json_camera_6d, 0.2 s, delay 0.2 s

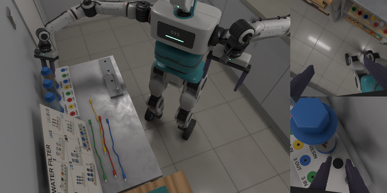R -583 -128 1377, -9 82 57, -97 -21 15, 36. L 317 -65 950, 0 58 81, -86 -41 29, 128. Base. Camera 1962, 0 -58 -81
{"right": {"position": [-0.583, -0.128, 1.377], "rotation": [-0.238, 0.538, -0.809, -0.967, -0.205, 0.148], "gripper": 0.036}, "left": {"position": [0.317, -0.065, 0.950], "rotation": [-0.502, 0.702, -0.505, -0.865, -0.408, 0.293], "gripper": 0.128}, "base": [0.000, 0.000, 0.000]}

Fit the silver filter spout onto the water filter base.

{"right": {"position": [-0.536, -0.156, 1.341], "rotation": [0.013, 0.576, -0.817, -1.000, 0.009, -0.010], "gripper": 0.036}, "left": {"position": [0.317, -0.065, 0.950], "rotation": [-0.502, 0.702, -0.505, -0.865, -0.408, 0.293], "gripper": 0.128}, "base": [0.000, 0.000, 0.000]}
